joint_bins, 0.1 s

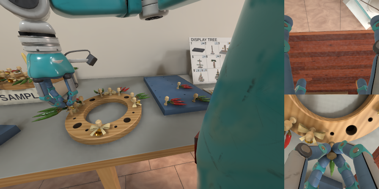R joints 84 44 -80 104 88 -79 -38, 438 -122 88, 2 3 -100, -40 92 2, 8, tips 0 -11 123, 11 0 123, 0 11 123, -11 0 123. L joints 131 99 -98 125 -55 99 -39, 304 346 339, 0 0 -100, 0 -100 0, 126, tips 0 73 123, 73 0 123, 0 -73 123, -73 0 123. Torso joints 414. Base. Head -53 29. Camera 132 -72 233, 53 -70 -48, -80 -61 0

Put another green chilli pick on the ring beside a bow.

127 126 127 125 128 128 127 0 128 128 128 128 128 128 128 128 128 128 128 128 128 128 128 128 128 128 128 255 128 128 128 128 128 128 128 128 128 128 128 128 128 128 128 128 128 128
